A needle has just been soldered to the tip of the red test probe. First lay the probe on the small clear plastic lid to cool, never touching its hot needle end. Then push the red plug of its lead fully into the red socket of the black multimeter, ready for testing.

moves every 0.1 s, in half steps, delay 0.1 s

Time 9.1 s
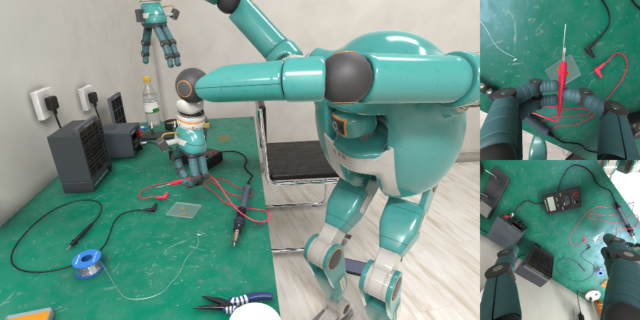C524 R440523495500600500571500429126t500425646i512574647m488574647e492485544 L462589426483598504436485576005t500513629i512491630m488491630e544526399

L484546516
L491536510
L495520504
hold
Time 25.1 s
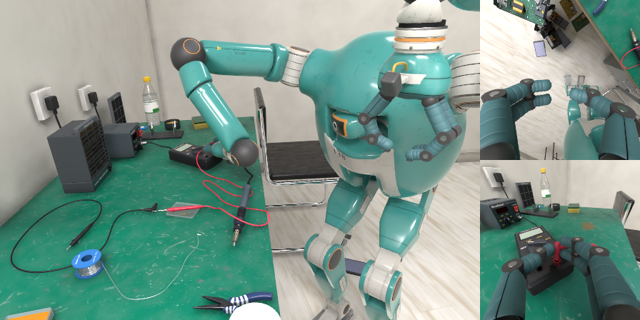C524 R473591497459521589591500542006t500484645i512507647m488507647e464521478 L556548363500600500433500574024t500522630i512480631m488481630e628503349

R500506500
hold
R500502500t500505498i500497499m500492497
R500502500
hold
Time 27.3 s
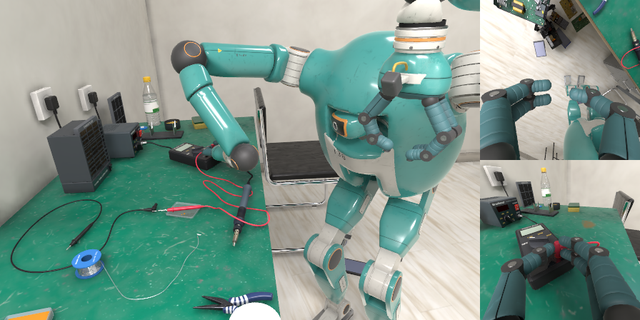C524 R473593495459521589591499542006t500483645i512506646m488507648e464522476 L556548363500600500433500574024t500522630i512480631m488481630e628503349

R497506497
hold
hold
hold
R499504498
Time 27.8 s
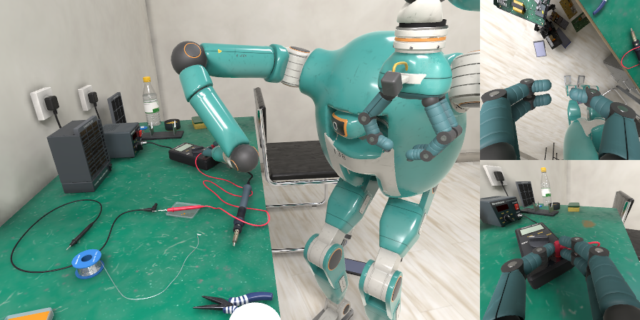C524 R473593495459520589591499542006t500484645i512507646m488507647e464523476 L556548363500600500433500574024t500522630i512480631m488481630e628503349

R499506498
hold
hold
hold
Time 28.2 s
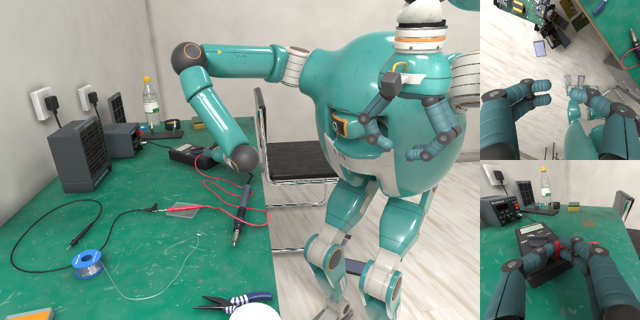C524 R473594495459521589591499542006t500484645i512507646m488507647e464523476 L556548363500600500433500574024t500522630i512480631m488481630e628503349

Rt500503499i500499500m500495498
Rt500501500i500499500m500501500
Rt500499500i500502500m500502500
Rt500497500i500503500m500503500
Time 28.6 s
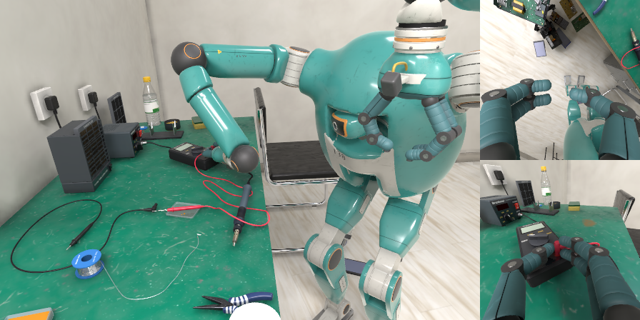C524 R473594495459521589591500542007t500483645i512507647m488508647e464523476 L556548363500600500433500574024t500522630i512480631m488481630e628503349

Rt500496500i500505500m500504500
Rt500494500i500512500m500511500
Rt500497500i500514500m500514499
R500500500t500501500i500513500m500514499
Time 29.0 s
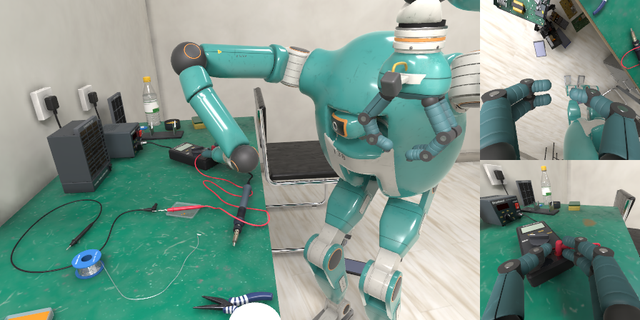C524 R473594495459521589591500542018t500478645i512514646m488513647e464523476 L556548363500600500433500574024t500522630i512480631m488481630e628503349

Ri500506500m500511499
Ri500500501m500507500
R501500497i500497500
R506498492i500497500m500501501
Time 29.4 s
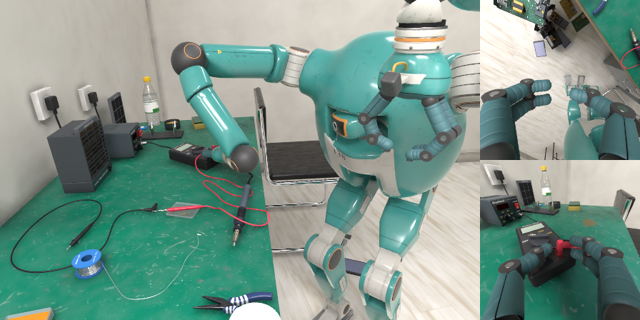C524 R473594495459521589591500542026t500480645i512522647m488524646e464523476 L556548363500600500433500574024t500522630i512480631m488481630e628503349

R511496488m500499501
R510494486m500496501
R508494491m500495500
R503498497
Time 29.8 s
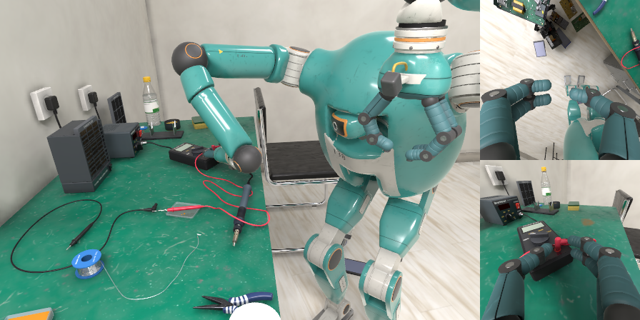C524 R475593492459521589591500542024t500480645i512520646m488523647e465523474 L556548363500600500433500574024t500522630i512480631m488481630e628503349

Rm500497500
hold
hold
R501486502e508478493
R499474504e512460492
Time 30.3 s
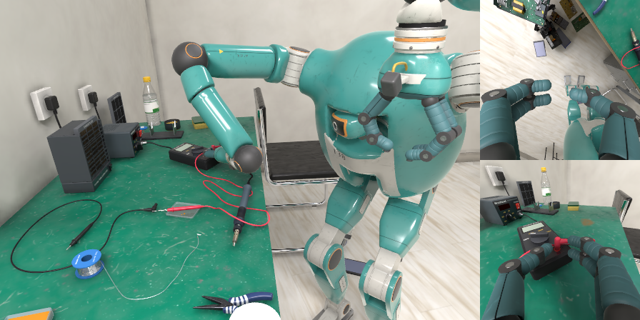C524 R475593492459521589591500542023t500480645i512520646m488520647e465523473 L556548363500600500433500574024t500522630i512480631m488481630e628503349

R505476513e508464499
R507484521
R509492527
R508498523
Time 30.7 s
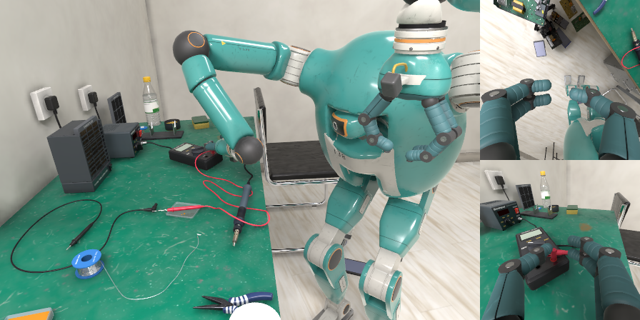C524 R476588495459521589591500542023t500480645i512520646m488520647e467516473 L556548363500600500433500574024t500522630i512480631m488481630e628503349

R505506513
R502510506
R498510501
R497506499
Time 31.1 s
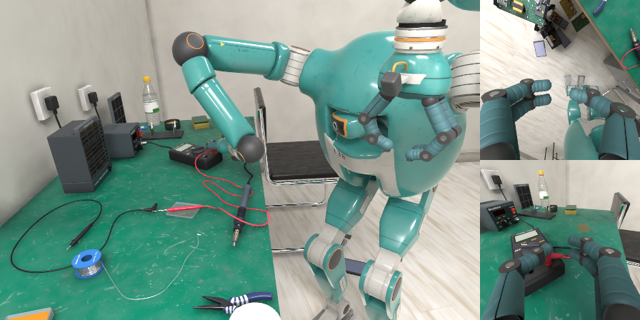C524 R477589498459521589591500542023t500480645i512520646m488520647e466517474 L556548363500600500433500574024t500522630i512480631m488481630e628503349

R497504499
R496504499
R496506499
R498508501t500499500
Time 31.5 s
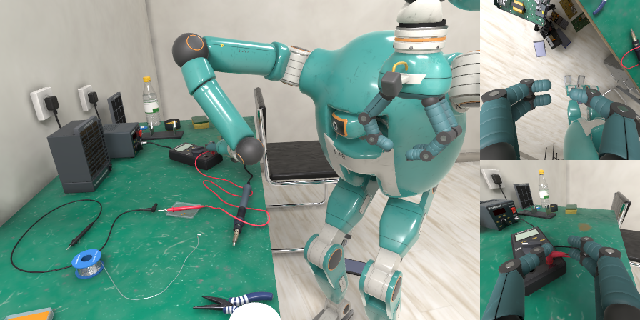C524 R476590498459521589591500542022t500480645i512520646m488521647e466518474 L556548363500600500433500574024t500522630i512480631m488481630e628503349

R498512501
R497516499t500498501m500498499
R497518499
R500520500m500497499
